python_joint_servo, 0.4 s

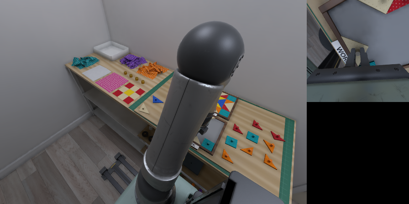R joints 91 14 -1 139 1 27 -75, 28 -326 857, 0 0 -100, -31 -95 0, 12. Torso joints 474. Base. Camera -18 87 1487, 43 -54 -72, -79 -62 0
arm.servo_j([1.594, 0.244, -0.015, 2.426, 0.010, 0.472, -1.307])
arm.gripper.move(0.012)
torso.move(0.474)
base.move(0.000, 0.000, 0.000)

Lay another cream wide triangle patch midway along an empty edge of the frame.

arm.servo_j([1.594, 0.243, -0.016, 2.428, 0.010, 0.471, -1.308])
arm.gripper.move(0.030)
